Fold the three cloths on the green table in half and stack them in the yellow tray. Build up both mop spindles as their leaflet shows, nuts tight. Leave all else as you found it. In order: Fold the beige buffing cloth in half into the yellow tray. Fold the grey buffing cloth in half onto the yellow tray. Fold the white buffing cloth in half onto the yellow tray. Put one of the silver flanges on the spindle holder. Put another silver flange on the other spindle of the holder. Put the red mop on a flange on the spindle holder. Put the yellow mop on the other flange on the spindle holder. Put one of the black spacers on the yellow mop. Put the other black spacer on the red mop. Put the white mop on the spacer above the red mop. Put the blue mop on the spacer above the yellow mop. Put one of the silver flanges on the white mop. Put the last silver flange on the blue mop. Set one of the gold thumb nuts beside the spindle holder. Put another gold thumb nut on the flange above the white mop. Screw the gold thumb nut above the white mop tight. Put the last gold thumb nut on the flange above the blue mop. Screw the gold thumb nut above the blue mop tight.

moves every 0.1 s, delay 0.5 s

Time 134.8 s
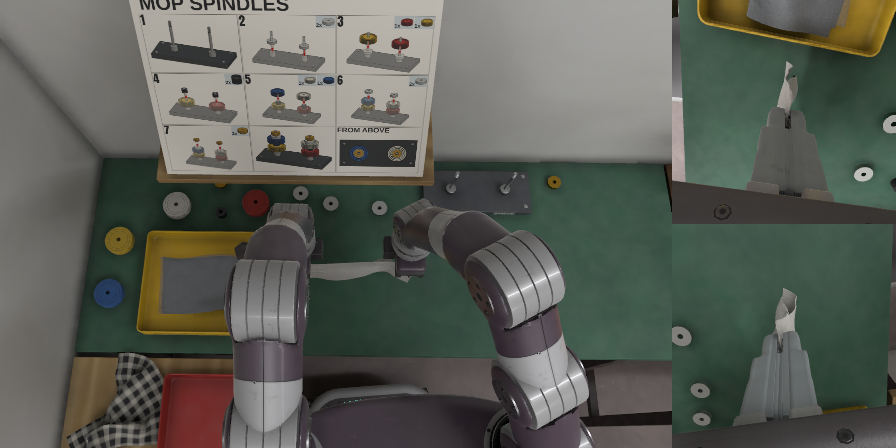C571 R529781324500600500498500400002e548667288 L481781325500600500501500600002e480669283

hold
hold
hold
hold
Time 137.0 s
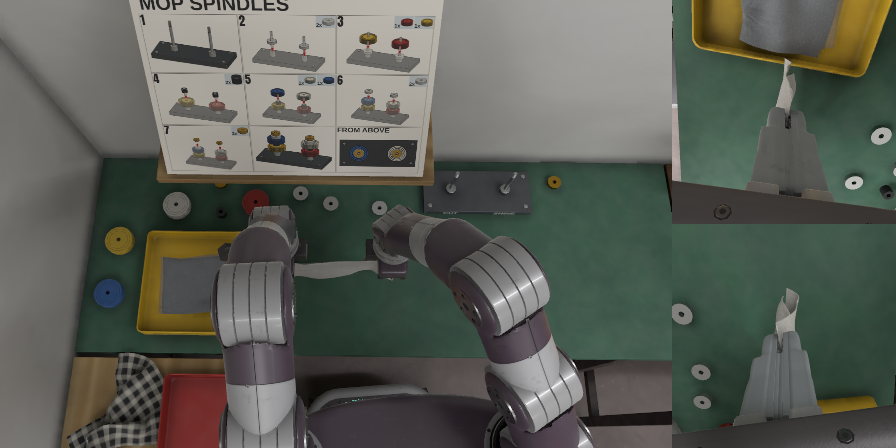C571 R518781325501600507499507400002e541668286 L471781326500600504502496600002e473668282

R469499506506499501500 L469499505503500500500
R469500507506499501500 L469499506504500501500
R469500507506500500500 L470500506504499501500
R470499507505500500500 L470500507504499501500
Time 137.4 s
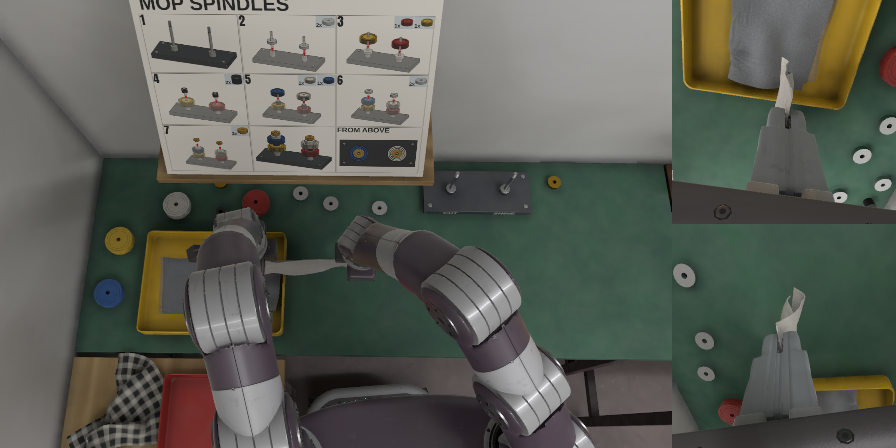C571 R505781326501599517499517401002e534671284 L457781327500600509502491600002e466668281

R469499508505500501500 L470499508503500501500
R470500508505500501500 L470499508503500501500
R470500508506500501500 L470499508504500500500
R471500509506500501500 L470500508504500500500
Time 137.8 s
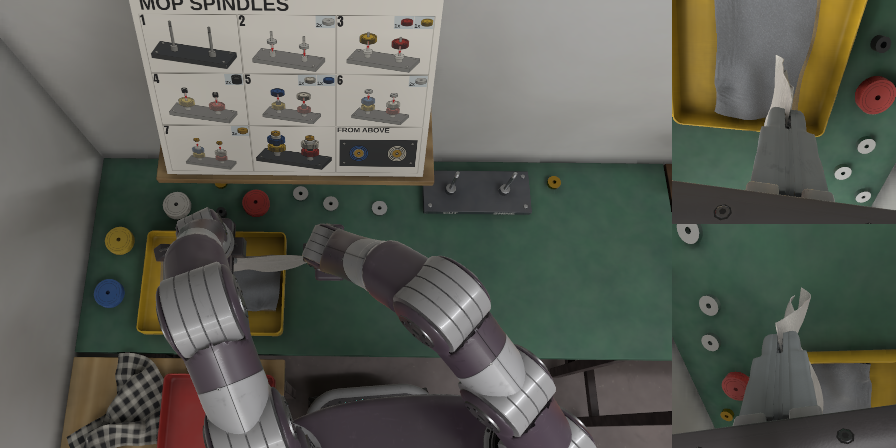C571 R491782329500597525500525403002e526676283 L444781329500599514502486599002e459670281

R471501509505500500500 L472501508504500501500
R474501509504500500500 L474501509504500501500
R477501508504499501500 L476501509504500501500
R480501508504499501500 L479501508504500501500
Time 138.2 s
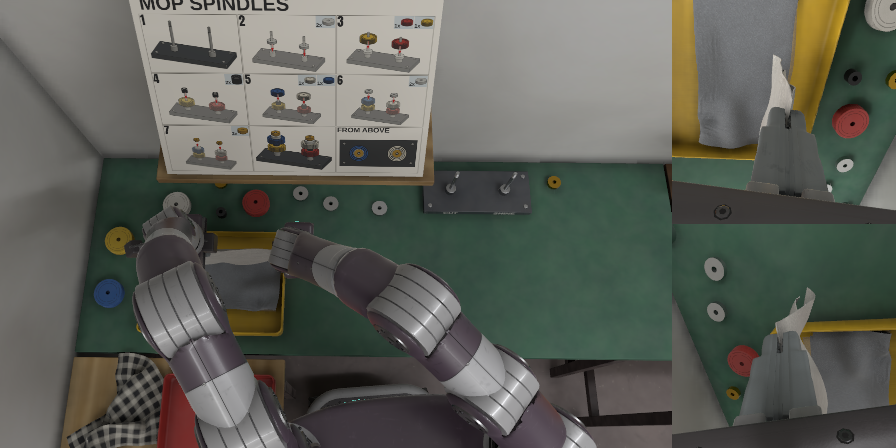C571 R478782332501595532499532405002e519683282 L430781333500598518501482598002e452673282

R484502507504500500500 L484501507
R488501505503500500500 L489501505502500500500
R492500503502500501500 L493500503502500500500
R496500502 L496499501
